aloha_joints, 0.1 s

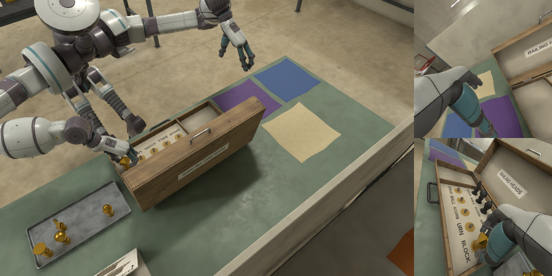R joints -31 110 67 129 78 -51 30, 633 -213 67, -1 1 -100, 82 57 0, 45, tips 21 25 153, 30 90 155, 5 90 154. L joints 120 60 -47 104 71 -98 35, 752 369 308, 0 0 -100, -100 0 0, 119, tips 22 14 152, 30 -130 154, 6 -130 154. Torso joints 279. Base. Camera 1358 -429 1056, -43 43 -79, 74 67 -4
[2.095, 1.048, -0.827, 1.814, 1.244, -1.709, 0.608, 1.00, 0.022, 0.014, 0.152, 0.030, -0.130, 0.154, 0.006, -0.130, 0.154, -0.541, 1.919, 1.175, 2.254, 1.368, -0.883, 0.520, 0.38, 0.021, 0.025, 0.153, 0.030, 0.090, 0.155, 0.005, 0.090, 0.154, 0.279, 0.000, 0.000, 0.000]

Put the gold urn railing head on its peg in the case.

[2.095, 1.048, -0.827, 1.814, 1.244, -1.709, 0.608, 1.00, 0.022, 0.014, 0.152, 0.030, -0.130, 0.154, 0.006, -0.130, 0.154, -0.534, 1.919, 1.178, 2.254, 1.377, -0.888, 0.517, 0.37, 0.022, 0.025, 0.153, 0.030, 0.091, 0.155, 0.005, 0.091, 0.154, 0.279, 0.000, 0.000, 0.000]
